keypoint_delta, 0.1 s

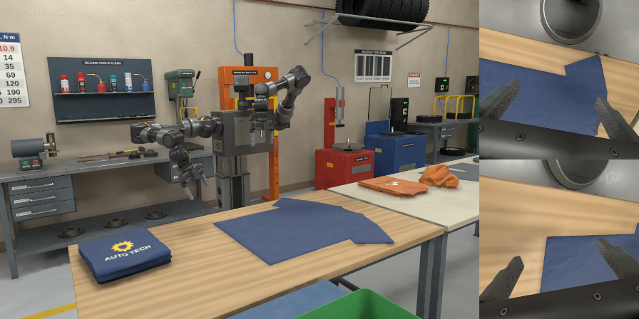R -217 456 1590, 40 91 10, 56 -33 76, 110. L 116 259 1815, 0 100 0, 87 0 49, 110. Base. Camera 621, -1 19 98, 100 3 0

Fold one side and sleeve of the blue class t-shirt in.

R539523500519498497475503524 L500500500
